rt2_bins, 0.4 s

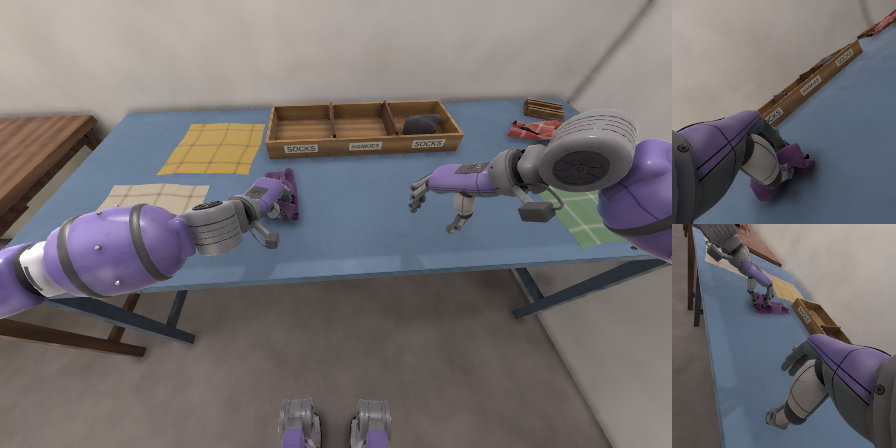R 451 -191 102, 0 0 -100, 70 72 0, 62, tips 15 8 125, 21 86 125, 4 86 126, -13 86 122. L 537 129 25, 35 -9 -93, -90 23 -36, 9, tips 16 -38 123, 21 -61 125, 4 -61 125, -13 -59 122. Base. Head 0 54. Camera 179 0 451, 59 0 -81, 0 -100 0

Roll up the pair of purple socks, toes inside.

0 128 128 128 128 128 128 89 128 128 128 128 128 128 128 128 128 128 128 128 125 129 128 128 129 128 255 128 127 128 128 130 128 128 128 128 128 129 128 130 128 128 128 128
